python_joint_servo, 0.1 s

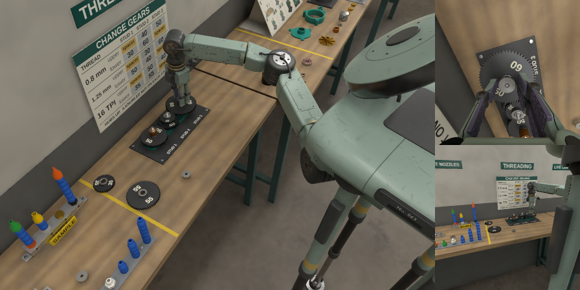R joints 32 102 -88 70 -79 96 129, 843 43 88, 0 0 -100, -100 0 0, 39. Torso joints 618. Base. Camera -24 648 1015, 48 -44 -76, -68 -73 0
arm.servo_j([0.557, 1.779, -1.539, 1.229, -1.386, 1.668, 2.254])
arm.gripper.move(0.039)
torso.move(0.618)
base.move(0.000, 0.000, 0.000)

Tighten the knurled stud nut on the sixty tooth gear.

arm.servo_j([0.557, 1.767, -1.522, 1.229, -1.403, 1.680, 1.785])
